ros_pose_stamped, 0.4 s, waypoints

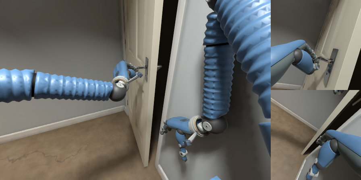R 431 -417 657, 0 0 -100, 100 0 0, 154, tips 26 -17 196, 37 167 199, 7 168 200, -22 168 194. L 793 -343 970, 46 -79 -41, -84 -25 -48, 4, tips 29 -63 196, 36 -89 201, 7 -97 199, -22 -86 194. Head -23 29. Camera 102 -40 1267, 80 -34 -50, -40 -92 0
right_pose: {position: {x: 0.4312, y: -0.4172, z: 0.6572}, orientation: {x: -0.707, y: -0.707, z: 0.001, w: 0.001}}
right_gripper: {position: 0.1536}
right_thumb: {thumb_x: 0.0263, thumb_y: -0.0173, thumb_z: 0.1964}
right_index: {index_x: 0.0371, index_y: 0.1670, index_z: 0.1985}
right_middle: {middle_x: 0.0070, middle_y: 0.1678, middle_z: 0.1996}
right_ring: {ring_x: -0.0221, ring_y: 0.1684, ring_z: 0.1937}
left_pose: {position: {x: 0.7935, y: -0.3431, z: 0.9700}, orientation: {x: 0.588, y: -0.599, z: 0.527, w: 0.131}}
left_gripper: {position: 0.0043}
left_thumb: {thumb_x: 0.0288, thumb_y: -0.0630, thumb_z: 0.1959}
left_index: {index_x: 0.0365, index_y: -0.0892, index_z: 0.2008}
left_middle: {middle_x: 0.0065, middle_y: -0.0972, middle_z: 0.1993}
left_ring: {ring_x: -0.0217, ring_y: -0.0859, ring_z: 0.1938}
head: {pan: -0.408, tilt: 0.512}

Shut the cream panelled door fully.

right_pose: {position: {x: 0.4310, y: -0.4172, z: 0.6572}, orientation: {x: -0.707, y: -0.707, z: 0.000, w: 0.001}}
left_pose: {position: {x: 0.7769, y: -0.4192, z: 0.9655}, orientation: {x: 0.598, y: -0.572, z: 0.542, w: 0.146}}
left_gripper: {position: 0.0000}
left_thumb: {thumb_x: 0.0320, thumb_y: -0.0877, thumb_z: 0.1860}
left_index: {index_x: 0.0355, index_y: -0.0681, index_z: 0.1928}
left_middle: {middle_x: 0.0078, middle_y: -0.0839, middle_z: 0.1953}
left_ring: {ring_x: -0.0217, ring_y: -0.0860, ring_z: 0.1938}
